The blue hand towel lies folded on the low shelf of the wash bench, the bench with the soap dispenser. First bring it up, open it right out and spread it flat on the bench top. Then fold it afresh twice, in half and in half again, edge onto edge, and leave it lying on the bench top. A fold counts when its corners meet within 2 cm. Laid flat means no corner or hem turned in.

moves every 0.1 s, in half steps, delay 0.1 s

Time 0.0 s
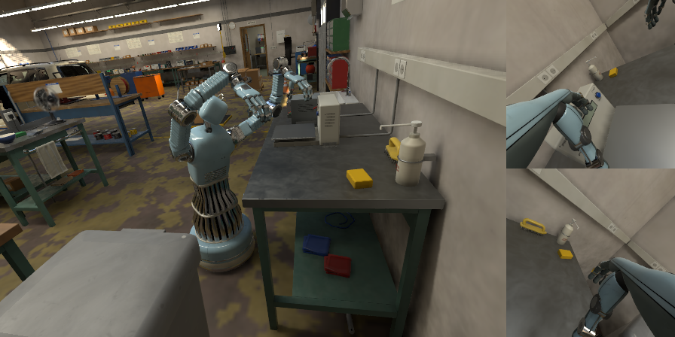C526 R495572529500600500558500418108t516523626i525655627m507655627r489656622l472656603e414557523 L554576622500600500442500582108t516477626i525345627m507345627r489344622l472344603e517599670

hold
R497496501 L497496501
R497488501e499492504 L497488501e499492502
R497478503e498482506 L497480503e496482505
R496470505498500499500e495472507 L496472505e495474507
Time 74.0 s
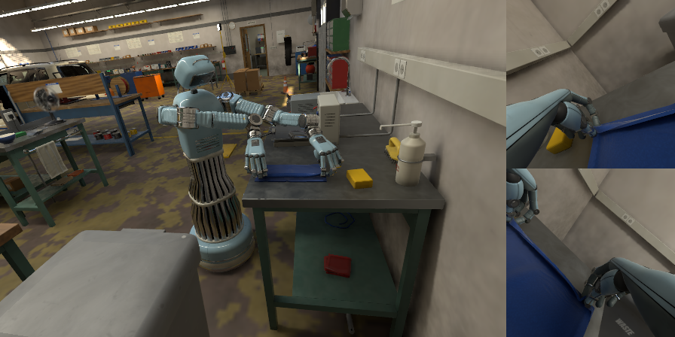C526 R493626492499600498501498400000t514578624i524591627m507592628r489590622l473592606e421562516 L557626481502600493474507596000t514418625i527408627m505407627r489410622l472407607e511588585

hold
hold
hold
Rt503515496i497487495m499491496l500501500 Lt504478489i494514495m501510497r500499500l500499500
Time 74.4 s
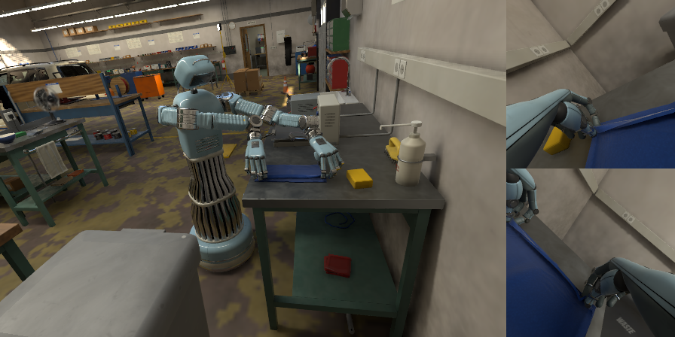C526 R493627491500600498500498400000t514578624i524591627m507592628r489590622l473592606e421563516 L557627480501600493474507596000t514418625i527408627m505407627r489410622l472407607e510587583

Rt502507500i499497498m500500498r500507501l499508501 Lt503489496i496505498m501501500r500492501l500493500
Rt502496503i501513500m500513499r500516501l500513502 L501500502t502506501i499491500m501488501r500488501l500484500
Rt501488502i499520500m499518499r500521500l500516501 Lt502515502i500481500m500482501r500484500l499484501
Rt501485501i500520500m499517499l501512500 Lt502517501i500481499m500484499l500485499
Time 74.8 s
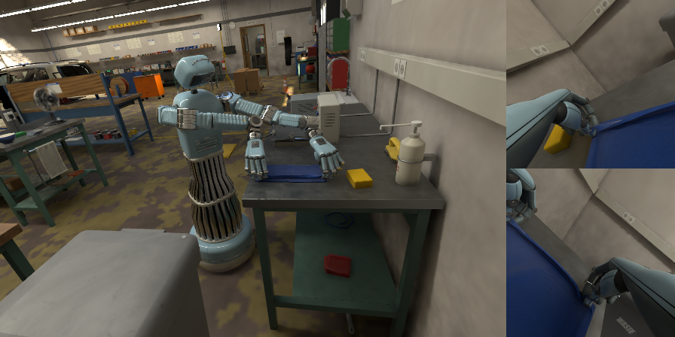C526 R493627491500600498500498400005t516577626i526598627m507600627r489602623l472603608e421563516 L557627480502600493474507596003t515420626i526402628m506399628r489401623l472396607e510587583

Rt500490500i499512500l500510498 Li498487499r500489499
Rt500497500i499504500m500503500l500506499 Lt501507499i498496499m500497499l501495499
Li499501500
Rt501501498i500499500 Lt500507498m500501500
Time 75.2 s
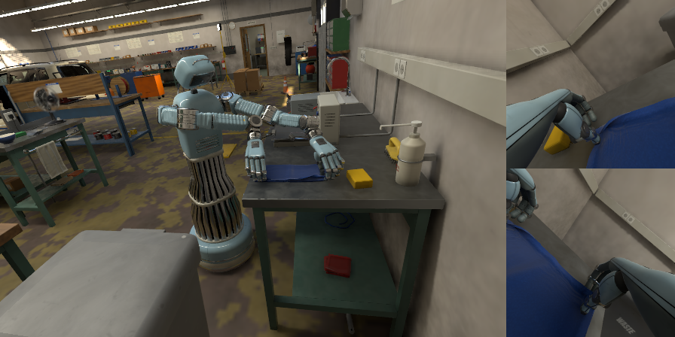C526 R493627491500600498500498400032t516564628i525613627m506612627r489613623l473615606e421563516 L557627480502600493474507596032t517435626i525387627m507387627r489387622l472384606e510587583

Rt501501498 Lt500502498
L498498501t500496498
Lt500495501
Lt499501502
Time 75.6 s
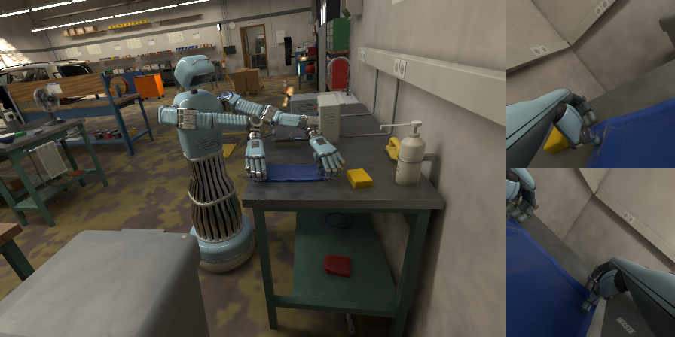C526 R493627491500600498500498400029t517567626i525612627m506612627r489613623l473615606e421563516 L557627480502600493474507596031t516435627i525388627m506388627r489387622l472384606e510587583

Lt500499500
Lt500498497
Lt500497498
L499498498t500499499
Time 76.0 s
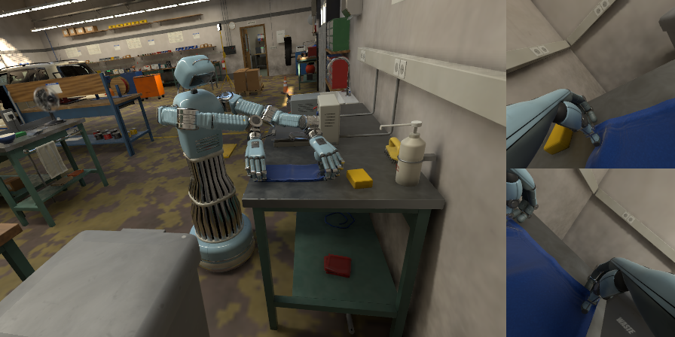C526 R493627491500600498500498400029t517567626i525612627m506612627r489613623l473615606e421563516 L557627480502600493474507596029t516433626i525388627m506388627r489387622l472384606e510587583

R499498498 L498498497497500500500t500502500
R498500494 L498496494
R498500491498500501500 L498498494494500499500
R498500491496500501500e502494503 L497496492493500498500
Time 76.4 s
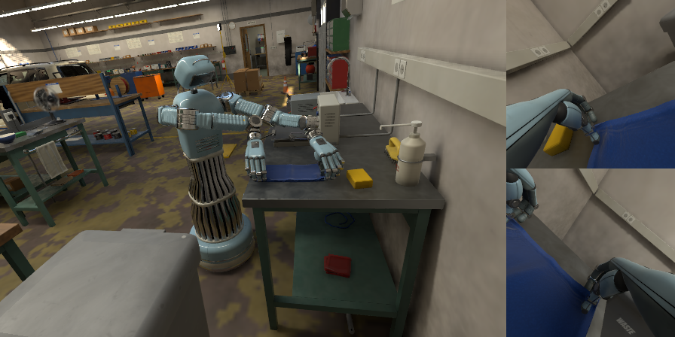C526 R493627491500600498500498400029t517567626i525612627m506612627r489613623l473615606e421563516 L557627479502600491474509596028t517432626i525388627m506388627r489387622l472384606e509587583

R497500492 L500498493493500498500
R495500491497500500500 L497496490493500498500
R493502488497500500500 L494498489492500499500
R495500486 L496496488490500497500
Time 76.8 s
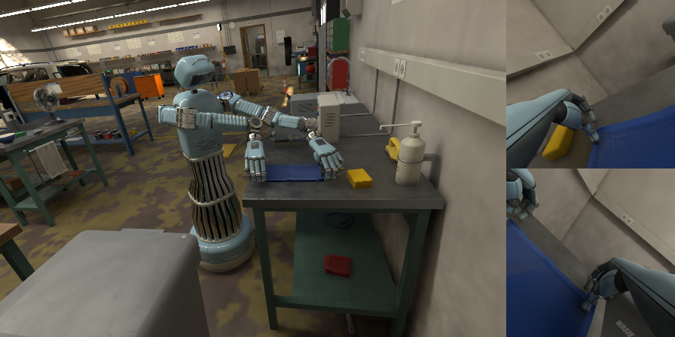C526 R492627488499600495500495400029t517567626i525612627m506612627r489613623l473615606e420562515 L556627476503599485474515595028t517432626i525388627m506388627r489387622l472384606e509589584

R496496488497500500500 L497496487490500497500
R496494485 L496496485490500497500
R495494484497500500500 L495494484490500497500
R493488485 L492490483493500498500
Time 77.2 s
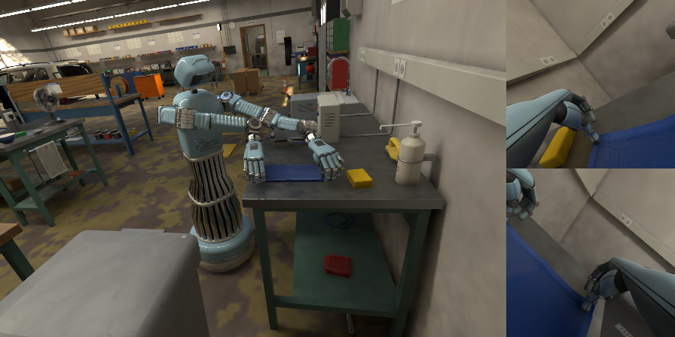C526 R491626484500600493500493400029t517567626i525612627m506612627r489613623l473615606e419562515 L556626473505597478475523594028t517432626i525388627m506388627r489387622l472384606e508591583

R493476488497496500500 L490480487496498498500
R495464491496490501500 L490466493499496498500
R498452497496482501500 L486454505500492500500
R498446501496474498500 L481450515500492500500
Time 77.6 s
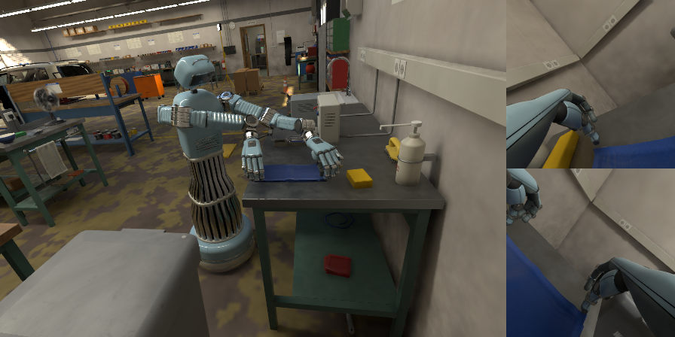C526 R490621482500600491506491401029t517567626i525612627m506612627r489613623l473615606e416559513 L554620471507597477473524593028t517432626i525388627m506388627r489387622l472384606e508590583

R499450506496470498500e455458484 L478456524503494500500
R499464508497472500500 L481466522504496502500
R500482507497484500500 L491484515
hold
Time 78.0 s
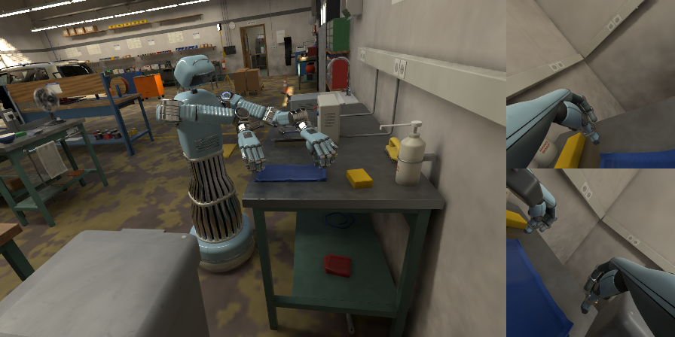C526 R490611483503599488526488404029t517567626i525612627m506612627r489613623l473615606e407551510 L550612475507597479468522592028t517432626i525388627m506388627r489387622l472384606e513591590

R500500500
hold
hold
hold
L499496498
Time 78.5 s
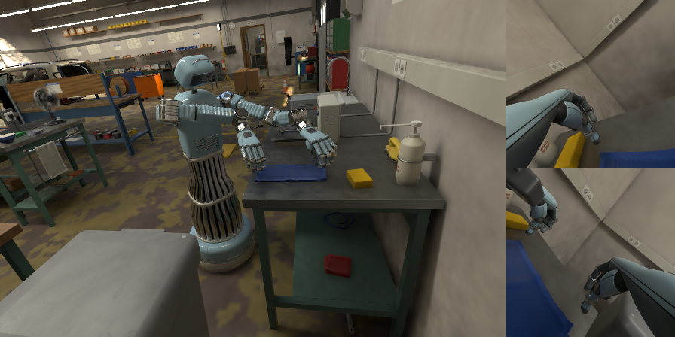C526 R490611483503599488526488404029t517567626i525612627m506612627r489613623l473615606e407551510 L550612475507597479469522592028t517432626i525388627m506388627r489387622l472384606e513591590

hold
hold
hold
Le504492505
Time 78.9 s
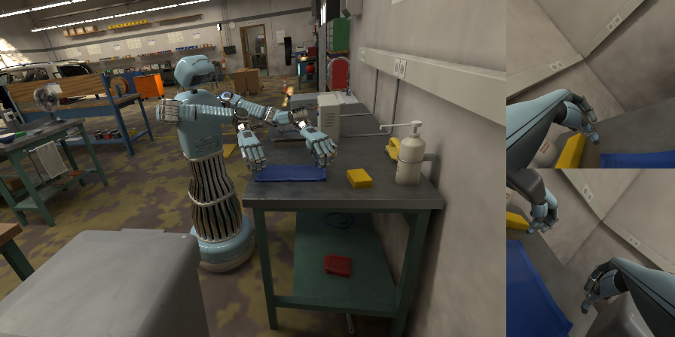C526 R490611483503599488526488404029t517567626i525612627m506612627r489613623l473615606e407551510 L550611475507598479469522592028t517432626i525388627m506388627r489387622l472384606e513591590

Le512480509
L498498501e515470513
Le514466512
Le513464510
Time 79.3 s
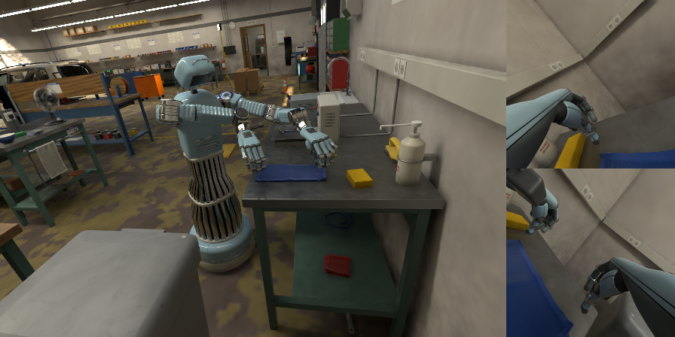C526 R490611483503599488526488404029t517567626i525612627m506612627r489613623l473615606e407551510 L550612475507597479469522592028t517432626i525388627m506388627r489387622l472384606e516585592

Le512462509
Le509462505
Le505462504
Le504462502
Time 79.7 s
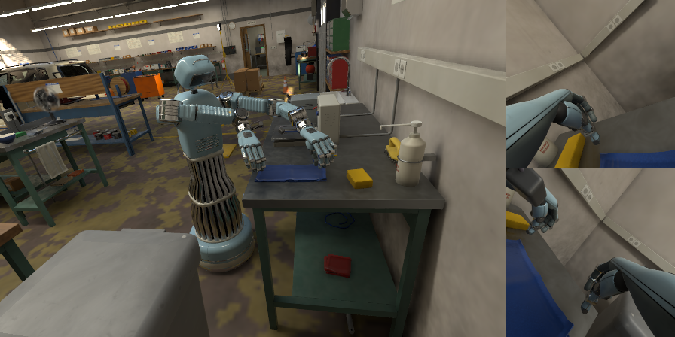C526 R490611483503599488526488404029t517567626i525612627m506612627r489613623l473615606e407551510 L550612475507597479469522592028t517432626i525388627m506388627r489387622l472384606e518577593

Le503462500
hold
hold
hold
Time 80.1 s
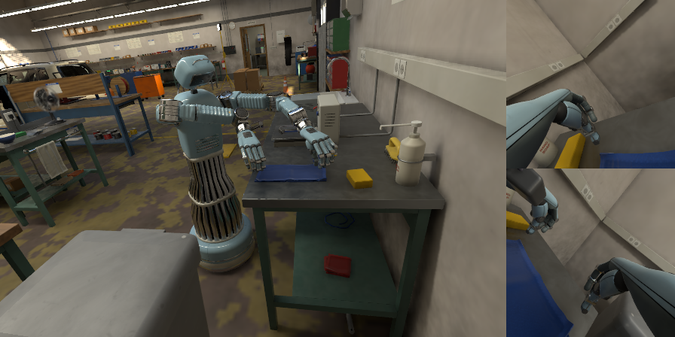C526 R490611483503599488526488404029t517567626i525612627m506612627r489613623l473615606e407551510 L550611475507597479469522592028t517432626i525388627m506388627r489387622l472384606e518572593

hold
R498500501500492500500r500501500l500501500 L490500513500496500500t500502500
R498500501501482502500i500501500m500501500 L478500527501492502500t500503500i500499500m500499500r500499500l500499500
R497500502503472500500l500501500 L465498540504490502500e520482543
R496502505503466500500t499497500i500502500m500502500r500501500l500502500 L458498547504488502500t500503500i500498500m500498500r500498500l500499500
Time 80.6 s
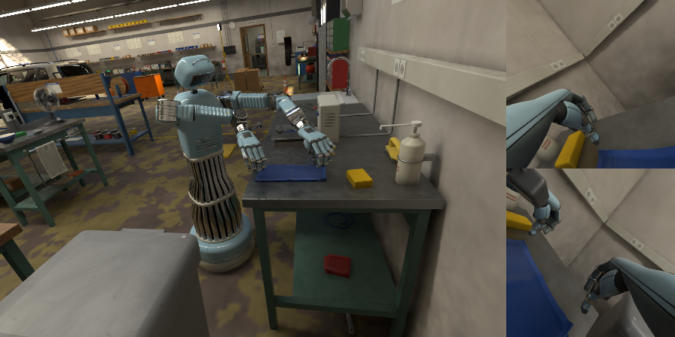C526 R490611483503599488532488406029t517567626i525613627m506612627r489613623l473616607e405551509 L548612478507598479466522591029t517433626i525388627m506387627r489387622l472384606e520571596

R495502504500464500500i500501500 L456498551504488502500l500499500
R496502505500464500500i500501500r500502500 L456498551504488502500t499503500i500498500l500498500
R498502504503464500500t500497500i500501500m500501500 L457498553504486502500r500499500l500499500
R497502502503464500500m500501500l500501500e453494491 L455498553504486502500t500503500m500499500r500499500l500499500
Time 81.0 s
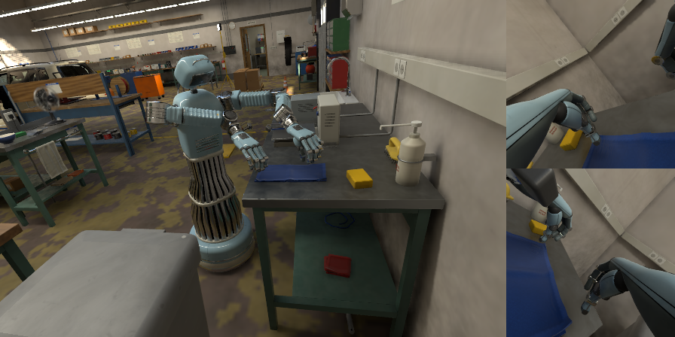C526 R490612485505599490559489420032t516566626i525614627m506614627r489615623l472618607e391551504 L538611490508598482456519588032t516434626i525386627m507386627r489385622l472382606e525569608

R497502502503464500500i500501500m500501500r500501500 L455500553505486504500
R498500504503464500500t500497500i500502500m500502500r500501500l500502500 L455500553505488504500t500503500i500499500m500498500r500498500l500499500
R497502502501464502500r500501500 L456502551505488504500l500499500
R497502502500464500500r500501500 L455502550505486504500i500499500l500499500e503488510
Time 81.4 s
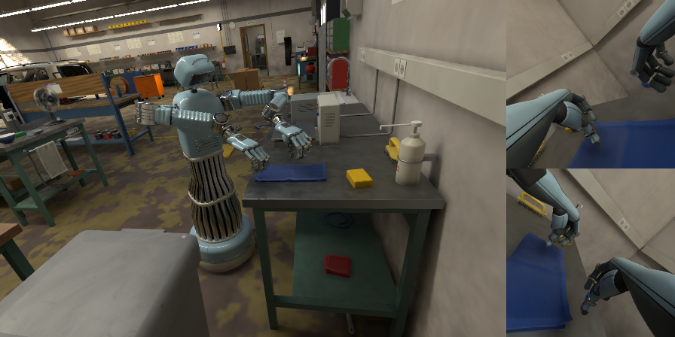C526 R490613485506600494576491436034t516565627i525615627m506615627r489616622l472619607e384550503 L529611500509598485447517583034t517435627i525385627m507385627r489384622l472382606e526568613

R498504507503464500500 L454502545507486502500t500503500l500499500
R499506508503462500500t500498500 L450506536507484502500
R499504508501462502500e492478506 L448510527506484505500
R499508511501464502500 L446514521506484505500
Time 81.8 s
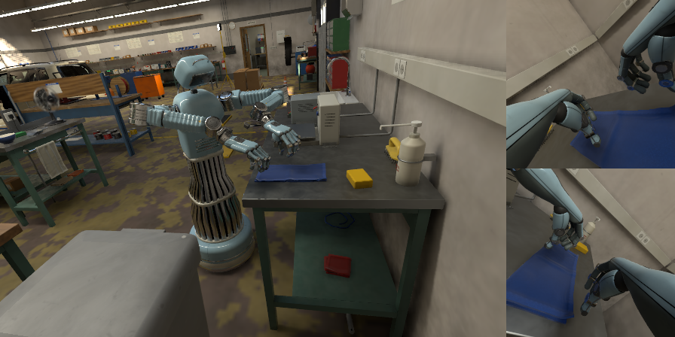C526 R489614487507600497593493464037t516563627i525616627m506616627r489617622l472620607e379548503 L518612511508599489437514576036t517437627i525384627m507384627r489383622l472380606e526568612

R502508509500466500500 L448512517506484505500
R503508508498468501500e501520494 L450512513505484504500
R502508509500468503500e491558485 L448512515505484504500
R499510511501466502500 L445514517505484504500
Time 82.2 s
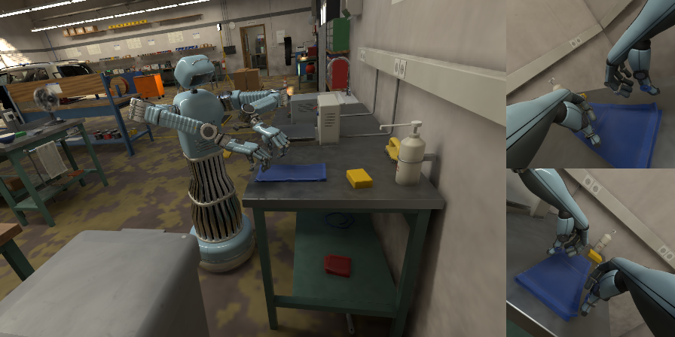C526 R490615489506600498599493485037t516563627i525616627m506616627r489617622l472620607e379548503 L508614514506599492428510569037t517437627i525384627m507384627r489383622l472380606e524569606

R499512511501464502500 L448518517505484504500
R501514512501466502500 L451520515505484504500
R500518510500474500500 L464522512505488504500e481510462
R499524506500486500500 L478526507504494502500
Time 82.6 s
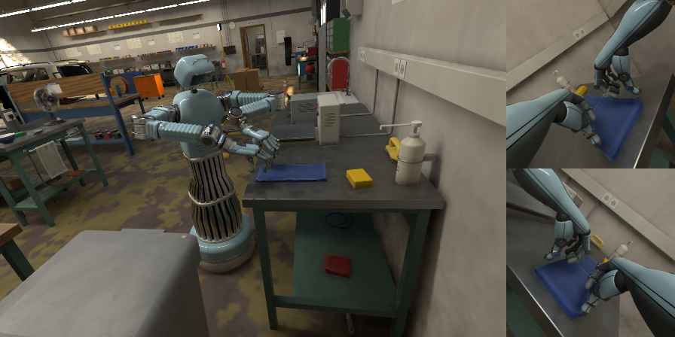C526 R490618491505600501599495511037t516563627i525616627m506616627r489617622l472620607e379563501 L497617518505600495420507560037t517437627i525384627m507384627r489383622l472380606e520572596

R500518503 L491520505
R501506502
hold
hold
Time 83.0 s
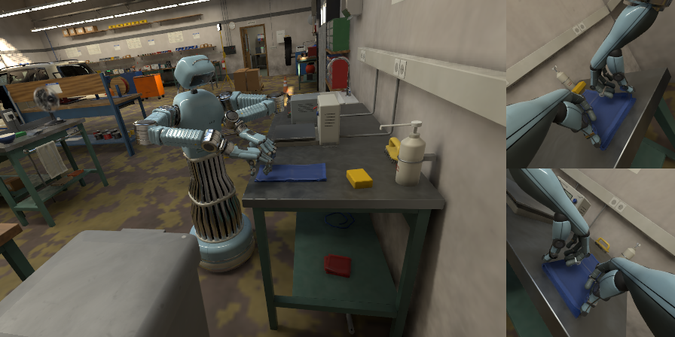C526 R490622492505600501598495517037t516563627i525616627m506616627r489617622l472620607e380568500 L494621519504600496418506558037t517437627i525384627m507384627r489383622l472380606e518574593

hold
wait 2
L500502500
hold
L498500501
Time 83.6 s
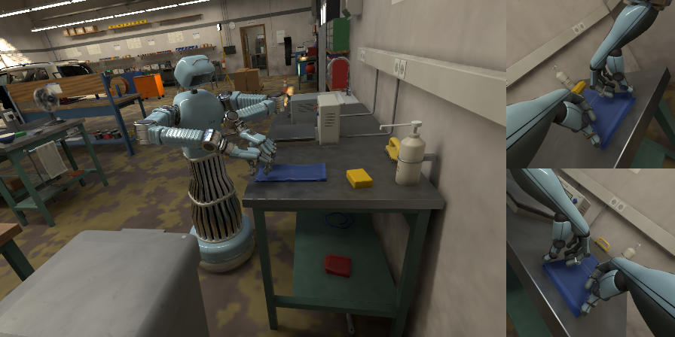C526 R490622492505600501598495517037t516563627i525616627m506616627r489617622l472620607e380568500 L494622519504600497419505558037t517437627i525384627m507384627r489383622l472380606e518574593

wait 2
R500516503 L501514502
R501530504 L502530503
R502534503 L502534503
R501528502 L501526504
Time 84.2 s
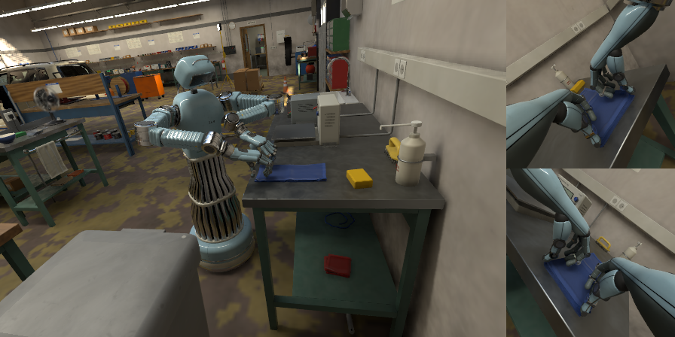C526 R490625492505600501598495517037t516563627i525616627m506616627r489617622l472620607e380570500 L495625519504600497419505558037t517437627i525384627m507384627r489383622l472380606e518576593

R500518503e503504500 L500518503
R500510503t500505499i500495500m500495500r500495500l500496500 L498512501t500495499i500505500m500505500r500505500l500505500
R501508502 L500506500
Rt500505500i500495500m500495500r500495500l500496500 L502504499t499495500r500505500l500505500
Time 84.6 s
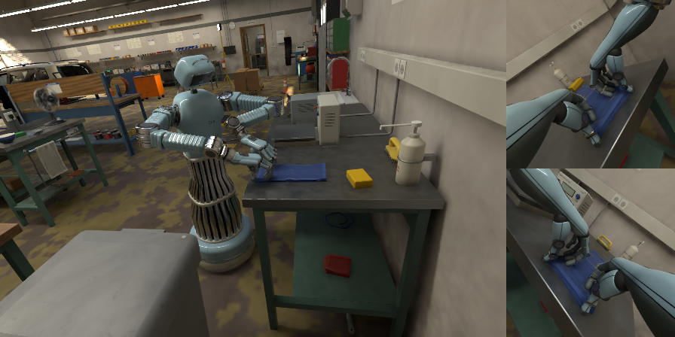C526 R490629492505600501598495517032t516566627i525614627m506614627r489614622l472618607e381571500 L495629520504600496419506558032t517434627i525386627m507386627r489385622l472383606e518578594

R500508500t500504501i500495500m500495500r500495500l500495500 Lt499496501i500505500m500505500r500505500l500505500
Rt500504500i500495500m500495500r500495500 L500504500t500496500r500505500l500505500
R500506500t500504500i500495501m500495501r500495500l500495500 L502504499t500495500i500505501m500505501r500505500l500505500
R502506499i500495501m500495501r500495500l500495500 Li500505501m500505501r500505500l500505500
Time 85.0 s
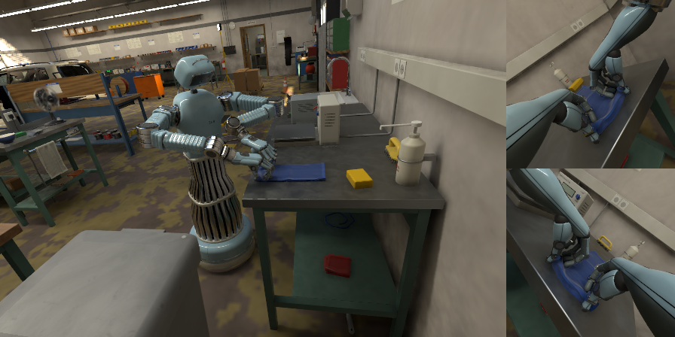C526 R491629493505600501598494517023t517571627i525610627m507609627r489609623l472613607e381572500 L495629519504600496419506558023t516429627i525390627m507390627r489391622l472389606e518578594

Rt500502500i500495501m500495501r500495500l500495500 L503504500i500505501m500505501r500505500l500505500
R499508498i500495500m500495500r500495500l500495500 Li500505500m500505500r500505500l500505500
Ri500494500m500495500r500495500l500495500 L503506500i500506500m500505500r500505500l500505500
R500508497t499505499i499494500m500495500r500495500l500495500 Lt500494499i500506500m500505500r500505500l500505500
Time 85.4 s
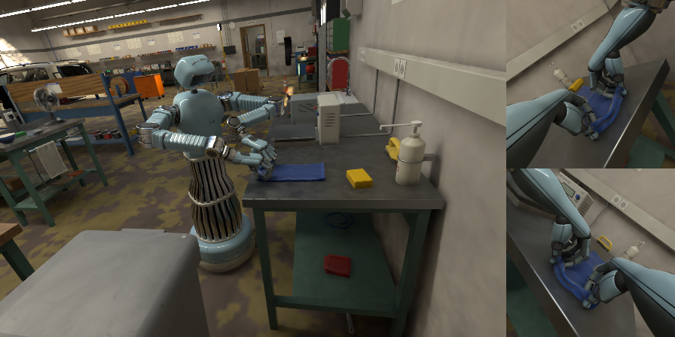C526 R492629493505600501598494517014t517574627i525605627m507604627r489603623l472606607e382572500 L496629519504600496419506558014t516425627i525395628m507395627r489397622l472395606e518578594

Rt499507499i499494500m500495500r500495500l500495500 Lt500494499i500506500m500505500r500505500l500505500
R499508496498500501500t500506499i499494500m500495500r500495500l500494500 L503506500t500499500i499506500m500505500r500505500l500505500
R499508496t500496501i500499500m500500501r500498500l500497500 Lt500500499i499501500m500505500r500505500l500505500
Rt501506497i499490498m500493499r500494500l501493500 Lt500493498i499504499m499502500r500503500l500501500
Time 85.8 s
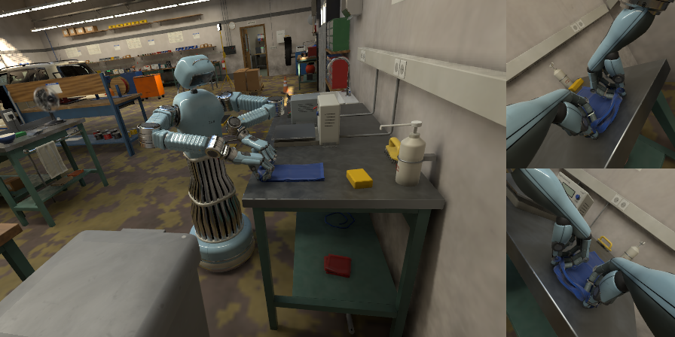C526 R492629493506600501598494517007t516577627i525601628m507600627r489596623l472600607e382572501 L496629518504600496419506558007t516423627i526400628m507399627r489403623l472401606e518578594

Rt502516493i498485496m499490498 Lt501484494i498509497m499503498
Rt502522489i497482495m499488497 L502506503t502477491i498514496m499506498
L502506503503498500500t503477489i498514495m500507497
R496504495 L502504503m500508498
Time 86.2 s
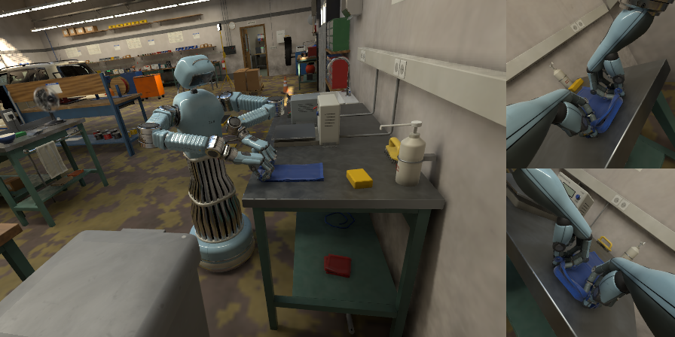C526 R492629493506600501598494517004t516577626i526597627m507598627r489591623l473593607e383572501 L496629518504600496419506558002t516419626i525401627m506399627r489405623l472403606e519578594

R496488495i496486496 L501486502t502480491
R496466495500500500500 L501464502i497514496e503472500
R498436497499500496500 L501436502e504456502
R499416498500502493500 L502418503501500502500e504452505
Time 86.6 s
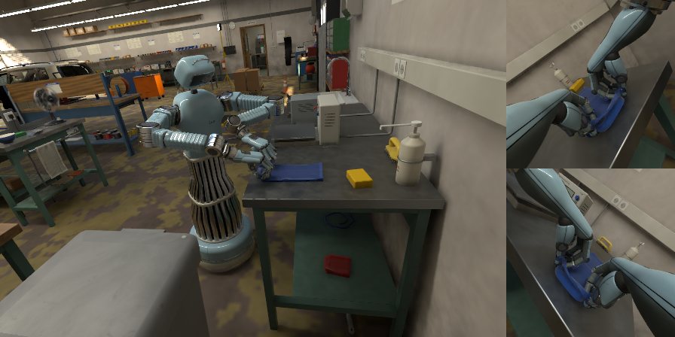C526 R492626493506600501598494517003t515577626i525595626m507597626r489590623l473593607e382570501 L496625518504600497418505557001t516417625i526401627m507398627r489405623l472403606e519576593

R503410498500504490500t503520491 L507412502502500503500t503477489i497518495m499513497r500505500l500504500e503450508
R506414495501506489500 L510414500504500505500e502450509
R505428496503506490500 L510428500505500506500l500504500e502458509
R505444496501506492500 L507446500504500505500t503476488i495518494m499513496e500462507
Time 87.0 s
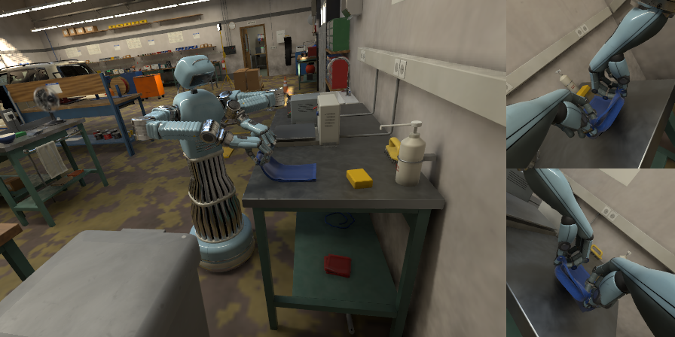C526 R493608493513599502598487515003t515577626i525595626m506597627r489590623l473593607e379563501 L497607518502600498418503557000t516417625i526402627m506399628r489409623l472405606e519565595

R502472496501504494500 L506472501e499472506
hold
R498496497
hold
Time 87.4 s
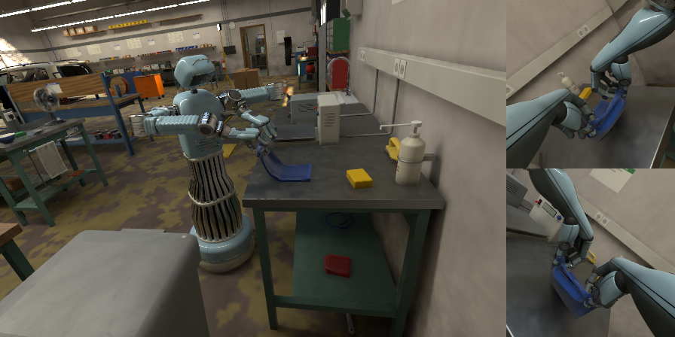C526 R494601493517599502598483512003t515577626i525595627m506597627r489590623l473593607e378560501 L498600518500600499418500557000t514417625i523402627m505400628r489410623l472407606e519560596

hold
hold
hold
R520502493499504498500 L523502500
R543506487499508496500 L549506495
